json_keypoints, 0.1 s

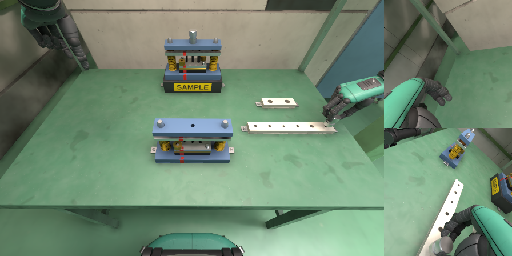R 498 -477 71, 0 -1 -100, 1 100 -1, 21, tips 15 30 124, 24 66 125, 7 65 125, -10 40 61, -21 40 55. L 522 284 260, -1 1 -100, -71 -71 0, 62, tips 15 -8 124, 23 -85 125, 6 -86 126, -10 -40 66, -21 -39 60. Base. Head 0 44. Camera 137 0 465, 62 0 -78, 0 -100 0
{"right": {"points": [497.3, -476.4, 191.3, 497.4, -497.5, 71.5, 497.8, -456.6, 71.2], "thumb": [15.2, 29.9, 123.9], "index": [23.8, 66.2, 125.0], "middle": [6.6, 65.4, 124.6], "ring": [-9.7, 40.3, 60.8], "little": [-20.6, 39.7, 54.5]}, "left": {"points": [523.0, 283.0, 380.2, 493.0, 254.7, 260.2, 551.1, 313.0, 260.2], "thumb": [15.0, -8.1, 124.3], "index": [23.4, -85.3, 125.5], "middle": [6.0, -85.6, 125.6], "ring": [-9.7, -39.8, 66.1], "little": [-21.2, -38.6, 60.0]}, "base": [0.0, 0.0, 0.000], "head": [0.001, 0.771]}

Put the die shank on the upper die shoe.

{"right": {"points": [502.5, -454.4, 221.9, 504.1, -467.0, 101.9, 501.4, -441.0, 102.0], "thumb": [16.2, 45.5, 119.0], "index": [22.6, 58.6, 123.1], "middle": [6.3, 58.7, 121.8], "ring": [-9.7, 40.3, 57.8], "little": [-20.6, 39.7, 52.5]}, "left": {"points": [522.1, 283.4, 380.7, 492.2, 255.0, 260.7, 550.4, 313.4, 260.7], "thumb": [14.9, -7.5, 124.9], "index": [23.5, -85.1, 125.5], "middle": [6.0, -85.5, 125.6], "ring": [-9.7, -39.9, 66.1], "little": [-21.0, -38.6, 60.1]}}
